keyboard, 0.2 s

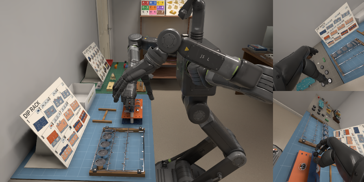R -27 581 1045, 0 100 1, -28 0 -96, 19, tips 17 29 124, 26 65 125, 2 59 125, -10 42 62, -21 41 56. L -7 317 648, 0 100 0, 100 0 -4, 96, tips 15 12 123, 21 -106 124, 4 -106 125, -13 -107 122, -28 -104 102. Base. Camera 687, 0 42 91, 100 0 0

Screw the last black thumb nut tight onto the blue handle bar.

R> z3 thumb -2 -1 0 index -1 1 0 middle 2 6 0 ring 0 -2 2 little 0 -2 3
